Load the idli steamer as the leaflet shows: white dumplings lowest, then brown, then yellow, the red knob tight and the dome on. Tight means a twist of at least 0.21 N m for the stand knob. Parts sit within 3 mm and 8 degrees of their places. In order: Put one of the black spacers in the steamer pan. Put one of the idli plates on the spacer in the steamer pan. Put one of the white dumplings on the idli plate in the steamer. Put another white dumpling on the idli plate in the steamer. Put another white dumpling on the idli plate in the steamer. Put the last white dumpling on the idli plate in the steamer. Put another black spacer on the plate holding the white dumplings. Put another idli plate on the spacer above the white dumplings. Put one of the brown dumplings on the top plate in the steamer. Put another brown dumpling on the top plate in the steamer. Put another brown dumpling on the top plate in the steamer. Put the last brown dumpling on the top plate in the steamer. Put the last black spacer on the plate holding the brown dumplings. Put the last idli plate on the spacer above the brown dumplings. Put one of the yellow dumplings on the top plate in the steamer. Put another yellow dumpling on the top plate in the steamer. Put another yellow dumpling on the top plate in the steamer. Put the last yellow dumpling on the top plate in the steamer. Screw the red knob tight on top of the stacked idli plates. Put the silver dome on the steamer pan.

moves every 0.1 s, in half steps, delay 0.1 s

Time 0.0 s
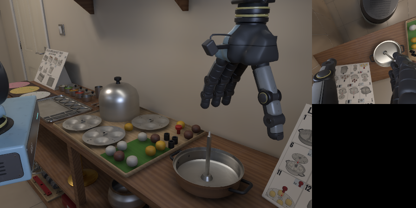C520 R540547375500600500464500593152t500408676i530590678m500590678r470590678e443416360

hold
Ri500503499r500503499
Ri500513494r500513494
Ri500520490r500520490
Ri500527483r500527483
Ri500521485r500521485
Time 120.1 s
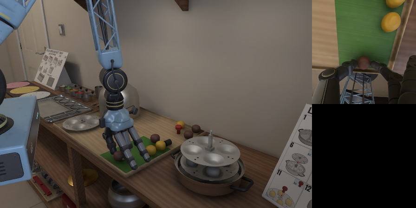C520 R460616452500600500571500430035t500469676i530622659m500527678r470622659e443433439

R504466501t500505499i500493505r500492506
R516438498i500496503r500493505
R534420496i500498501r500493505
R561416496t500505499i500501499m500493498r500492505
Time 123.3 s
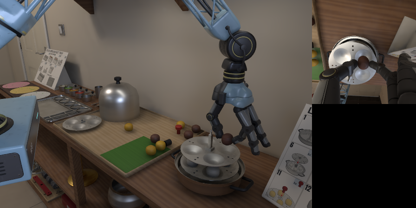C520 R552589428500600500571500430030t500470676i530606672m500524678r470600673e469440421

R500526500
R500516500
R500508500
hold
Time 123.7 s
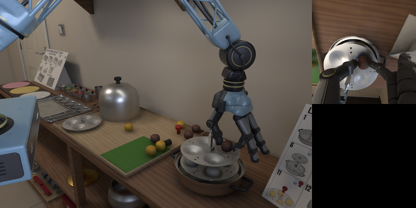C520 R552595428500600500571500430030t500470676i530606672m500524678r470600673e472443422

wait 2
R500498500t500502499i500503498m500497499
R500496500t500501500i500501500m500499500
Rt500499500m500501500
Rt500499500
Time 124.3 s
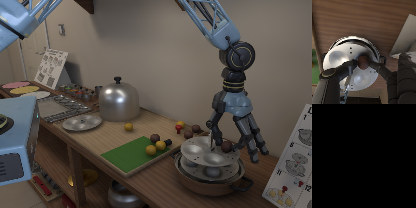C520 R552595428500600500571500430032t500470676i530606672m500525678r470600673e471443422

Rt500499500i500499500m500501500
R500498500t500498500i500501499m500502500r500502499
R500484498t500495500i500503498m500506500r500503498
R496468501t500492500i500511493m500510500r500513492
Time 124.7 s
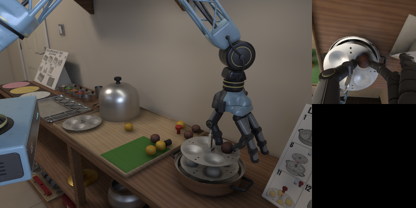C520 R552594428500600500571500430035t500468676i530606671m500527678r470601673e471442422

R481450517500494500500t500492500i500514490m500509500r500515491
R464444537500486500500t500495500i500512491m500506500r500513491
R442464559500476500500i500506495m500503500r500511492
R427494573498472500500i500505495r500508493
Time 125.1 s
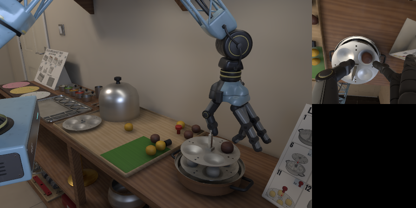C520 R549586431500600500574500433052t500461676i530618663m500536678r470615664e465437421

R418516581499468502500i500504496r500506495
R417518583500468502500
R416518581500468502500
R418520581500468500500i500501499
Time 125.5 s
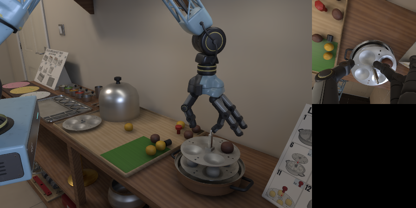C520 R531587448500600500588500452053t500460676i530624658m500537678r470624657e455433426

R418524581500468500500
R420528580500468500500
R422534578500470502500
R424540578500470500500
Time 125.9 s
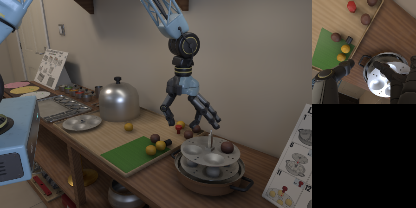C520 R517591463500600500595500470054t500460676i530624657m500537678r470624657e451433431

R425550573500472500500
R428554568500472500500
R440556559502476501500
R454550548502482501500
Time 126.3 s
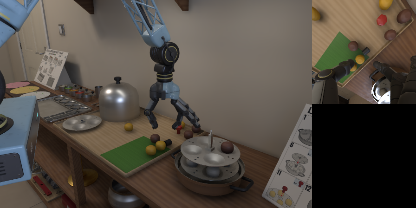C520 R500602479500600499600500493054t500460676i530624657m500537678r470624657e448438442

R468536530502488500500
R480522519500492500500
R490510509
hold
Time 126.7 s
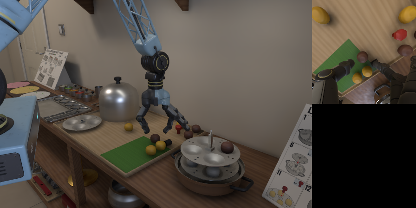C520 R495609485500600499600500500054t500460676i530624657m500537678r470624657e448441446

hold
hold
R498508500t500502500m500498500
R498520500t500505500m500495500
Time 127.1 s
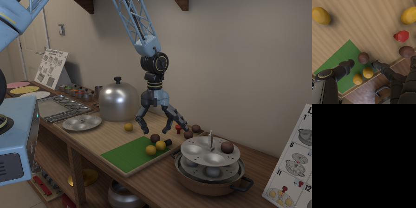C520 R494609485500600500600500501053t500460676i530624657m500537678r470624657e448442447

R498530500t500505500
R500532500t500505500m500495500
R500524500502500500500t500505500m500495500
R500516500t500505500m500495500
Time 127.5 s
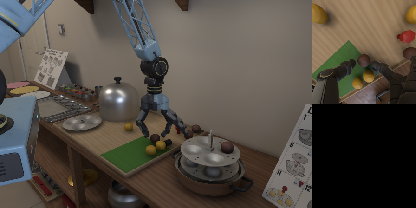C520 R494615485500600500600500501043t500466676i530624657m500532678r470624657e451445449

Rt500505500m500495500
Rt500505500m500495500
Rt500501500m500499500
R500498500t500503499i500498502m500496499r500498502
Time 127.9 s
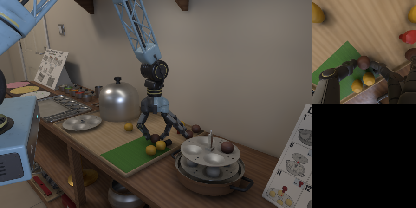C520 R494616485500600500600500501034t500470676i530624657m500528678r470624657e451446449

R500486500t500504498i500494505m500492497r500493506
R501470498i500493506r500493506
R507444484500496500500t500505499i500492506m500492498r500492506
R517426467500490500500i500492506r500492506
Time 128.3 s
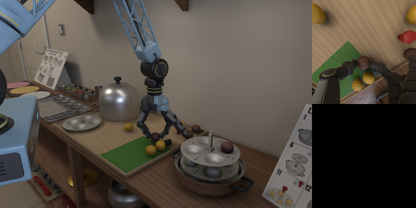C520 R494614485500600500600500501032t500470675i530620661m500526677r470619662e450444448

R530420446500482500500i500492506m500494499r500492506
R537428430498476500500i500492505r500492505
R542440418498474500500t500505499i500492505m500493498r500492505
R546448415499472502500i500492505r500494504
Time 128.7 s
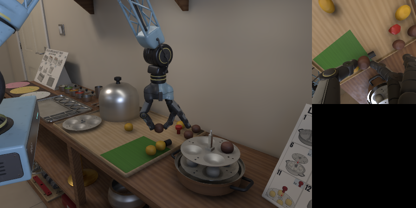C520 R499599476501600500599499512031t500471676i530610668m500526678r470610669e448434436

R547456411500472502500i500493504r500494503
R549462410500472500500
R548470408500470500500
R550478406498470500500
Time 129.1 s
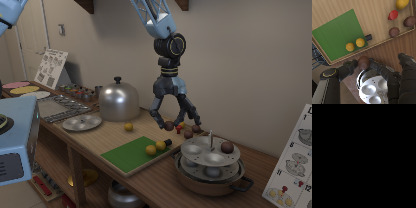C520 R508590459500600501595500531030t500472676i530601673m500525678r470601673e451427420

R551488404498470500500
R550494406498470500500
R544500418500474500500
R537502432500478500500
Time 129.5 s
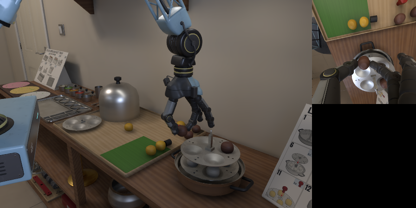C520 R518587440500600500586500551030t500472676i530601673m500525677r470601673e455425408

R526504453498484500500r500499501
R515502470498490500500
R507502486
hold
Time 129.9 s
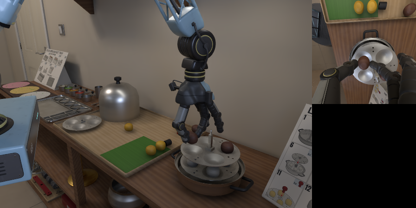C520 R524587429500600500579500561029t500472676i530601673m500525677r470600674e460426401

hold
hold
hold
R500508498
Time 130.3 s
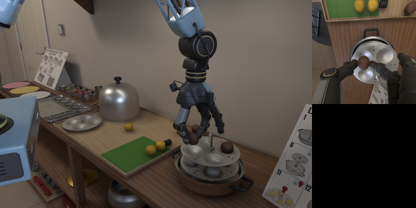C520 R524587428500600500579500561029t500472676i530601673m500525677r470600674e460426402

R500518498
R500530498
R501532498
R500526498
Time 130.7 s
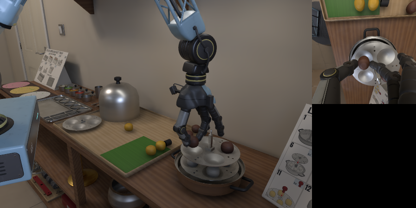C520 R524590428500600500579500561029t500472676i530601673m500525677r470600674e462428402

R500516500
hold
hold
hold
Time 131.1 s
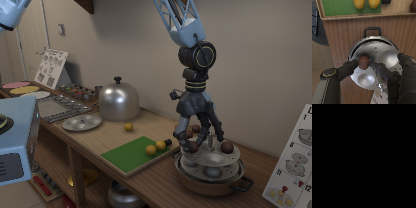C520 R524594428500600500579500561029t500472676i530601673m500525677r470600674e464430403

hold
Rt500502499m500497499
R500498500t500501500m500499500
Rt500499500m500501500
Rt500499500
Rt500498500m500501500
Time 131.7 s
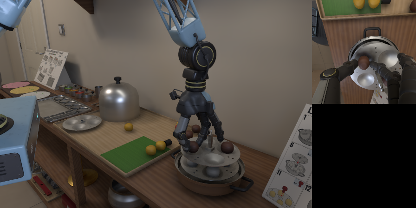C520 R524594428500600500579500561031t500472676i530601673m500526678r470600674e464430403

R500498500m500501500
R500484500t500495500i500508496m500505500r500508495
R500468502500498500500t500492500i500515491m500509500r500516490
R501452512500488500500t500491500i500516489m500510500r500516490
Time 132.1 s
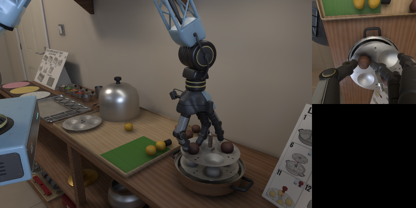C520 R524593428500600500579500561035t500469676i530603673m500528678r470602673e463429403

R501446522500478500500i500514490r500514490
R502462534500468500500i500510492r500510492
R503482540500462500500i500506495
R505500546500458502500i500502498r500504496
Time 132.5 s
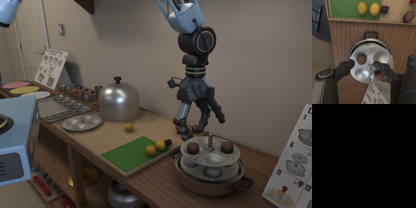C520 R525584432501600500570500571053t500461676i530622659m500537678r470620661e458425401

R505506546500458502500i500504496r500502498
R504508544500460500500
R504508544500460500500
R504510544500460500500i500504496
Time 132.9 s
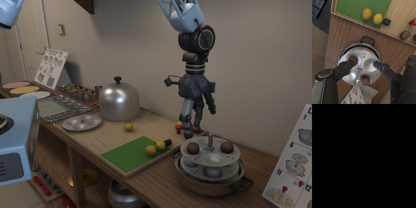C520 R526584441500600500547500588054t500461676i530622659m500537678r470624657e461427402

R504510544502460500500
R502510543502460500500
R502508545500458500500
R504508544500458500500
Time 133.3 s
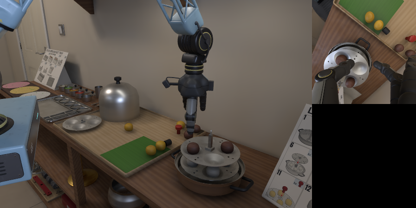C520 R526587451500600500517500599054t500460676i530622659m500537678r470624657e466431405

R504510544500460500500
R504512542502460500500
R504512542500460500500
R504512544500460500500
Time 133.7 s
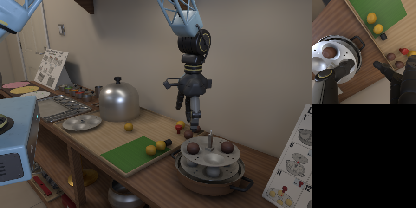C520 R527589460500600500488500599054t500460676i530622659m500537678r470624657e470435407

R504512544500460500500
R502514545502460500500
R502516543502460500500
R504518544500458500500
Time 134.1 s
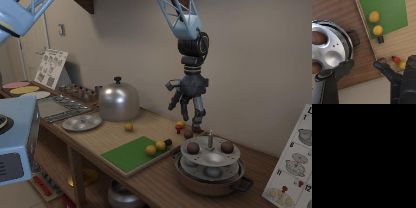C520 R528591468500600500464500593054t500460676i530622659m500537678r470624657e474439409

R504520544500460500500
R504524544500460500500
R502526545502460500500
R502530545502458500500
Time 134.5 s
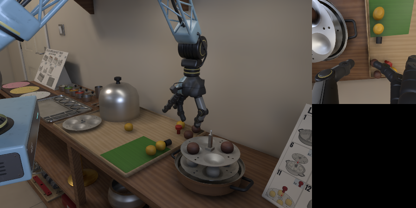C520 R529596478500600499436500577054t500460676i530622659m500538678r470624657e480446412

R504532544500460500500
R504536544500460500500
R502538545502460500500
R502538536502464500500
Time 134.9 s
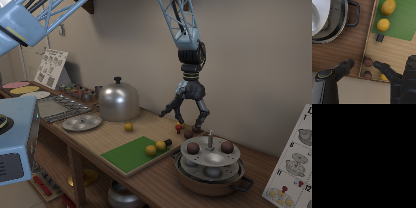C520 R529601486499600499419500559054t500460676i530622659m500538678r470624657e484452415

R501532531500472500500
R503522522500480500500
R501514514502488500500
R501506504502494500500
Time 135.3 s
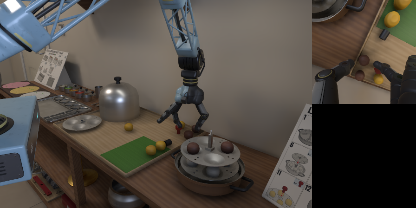C520 R530608493499600500408499539054t500460676i530622659m500538678r470624657e489460419

hold
R500500500
R500500500
hold
R500506502t500503500i500503497m500497500
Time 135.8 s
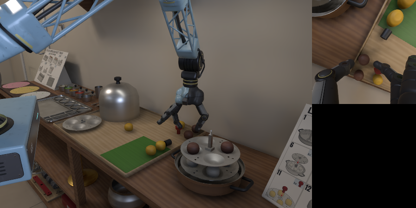C520 R530609493499600500407499538054t500460676i530622659m500538678r470624657e489461419

R501514504500500498500t500505500m500496500
R501524506t500505500m500496500
R501530506t500505500m500496500
R500530502t500505500m500496500
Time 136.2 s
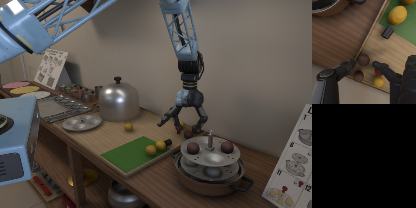C520 R530612494500600500407500538046t500465676i530621660m500534678r470624657e490462420

R500522500t500505500m500496500
R500512500t500505500m500496500
Rt500505500m500496500
Rt500501500m500500501
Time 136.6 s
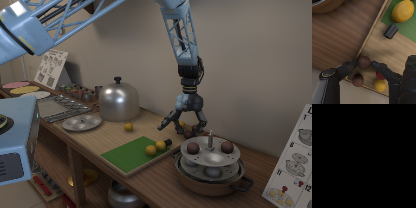C520 R530616494500600500407500538035t500471676i530621660m500529678r470624657e491465422

Rt500502499i500503498m500496499r500499501
R498492500t500504499i500499501m500492498r500494505
R500480500i500494504r500493506
R502458489t500505499i500492506r500492506
R505436470i500492506r500492506
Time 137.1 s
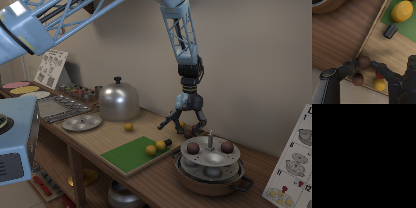C520 R530615494500600500407500538034t500471676i530620661m500528678r470620661e491464421

R508428445t500505499i500492505r500492506
R512434421i500492505m500493498r500492505
R513448407i500492505r500492505
R514454402i500492505r500492505
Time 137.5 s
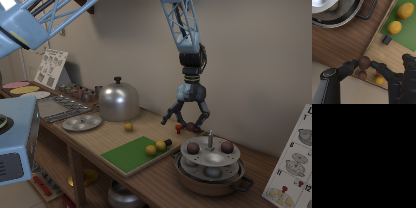C520 R531602485501600500407501538033t500472676i530609669m500528678r470610668e487454412

R514456400i500493504r500493504
R515456400
R516456402
R516458402
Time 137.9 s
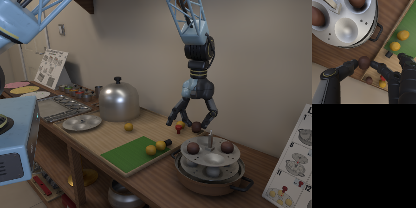C520 R535592462501600500407501538032t500472676i530601674m500527677r470601673e482442394

R513464408
R512472419
R507488443
R504506466
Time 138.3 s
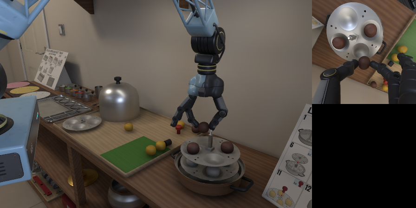C520 R537585445501600500407501538031t500472676i530600674m500527677r470601673e478437383

R501514487
R501508496
hold
hold
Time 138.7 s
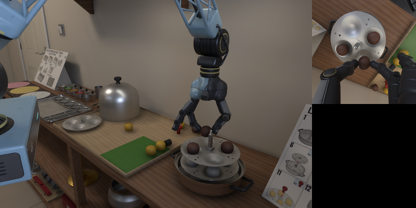C520 R538587442500600500407500538031t500472676i530600674m500527677r470601673e479438382

hold
R500510500
R502522500
R502532500
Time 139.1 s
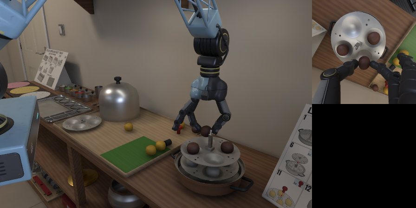C520 R538587442500600500407500538031t500472676i530600674m500527677r470601673e479438382

R502534501
R500526500
R500516500
hold
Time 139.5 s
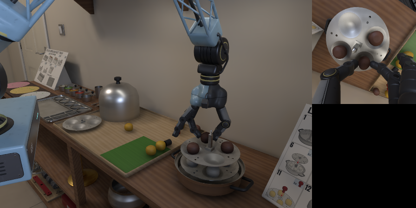C520 R538594442500600500407500538031t500473676i530600674m500527677r470601673e482441384

hold
hold
Rm500495499
Rt500501500m500498500
R500498500t500499500m500501500
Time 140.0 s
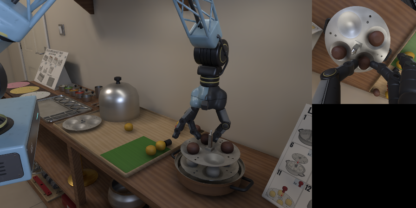C520 R538594442500600500407500538031t500473676i530600674m500526677r470601673e482441384

hold
Rt500499500m500501500
R500498500t500498500i500502499m500502500r500502499
R500486500t500495500i500503498m500504500r500503498
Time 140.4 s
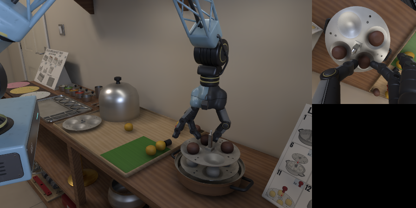C520 R538594442500600500407500538033t500471676i530600674m500528678r470601673e482441384

R499470504t500491500i500512493m500508500r500511493
R499450523504502499500t500491500i500515490m500508500r500514491
R501442547508506498500t500493500i500515490r500513491
R503464575511510495500i500512491r500510493
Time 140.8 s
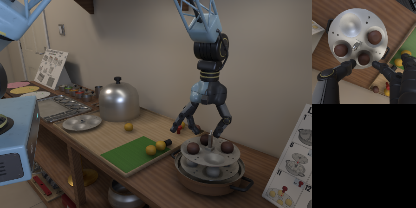C520 R538589444501600501408500538047t500464676i530611668m500535678r470611667e480439383

R503498598513512495500i500508493r500508494
R503520610515512492500i500505496r500506495
R504524612517512492500r500504496
R501524611518512490500i500501499r500503498
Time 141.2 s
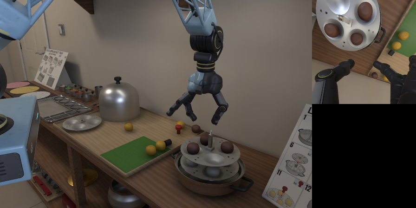C520 R539586462504600509411500545053t500461676i530623658m500537678r470622659e480440390

R503528608518512490500
R500536607516512490500i500501499
R502542604516512490500i500504496
R501552598514510490500
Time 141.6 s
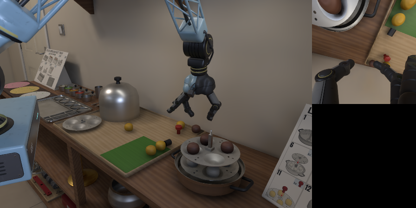C520 R539591483511598519415500553054t500460676i530621660m500537678r470625657e482445402

R503560592514510490500
R502560578512508491500
R502554559508506492500
R501540539507504494500
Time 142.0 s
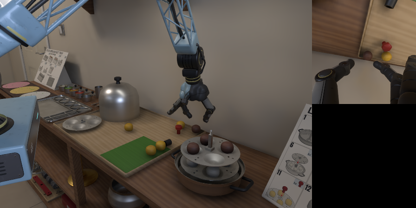C520 R540604504519595527419499559054t500460676i530622660m500537678r470625657e483454421

R501528522
R502512508503502497500
hold
R498500500500500498500
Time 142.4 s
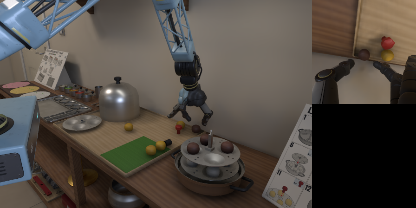C520 R540609508521594529420499560054t500460676i530622660m500537678r470625657e483457425

hold
hold
R500510498t500504500i500503497m500497500
R500520498t500505500m500496500
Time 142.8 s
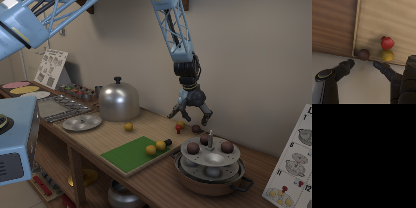C520 R540609508521593528420500560054t500460676i530622660m500537678r470625657e483456426

R500530500t500505500m500496500
R500530500t500505500m500496500
R500524500t500505500m500496500
R500516500t500505500m500496500
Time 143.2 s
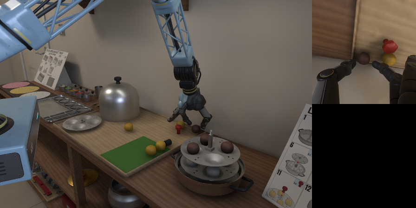C520 R540614508521593528420500560044t500465676i530621660m500533678r470625657e484459428

Rt500505500m500496500
Rt500505500m500496500
Rt500505500m500496501
R500498498t500501500m500501500
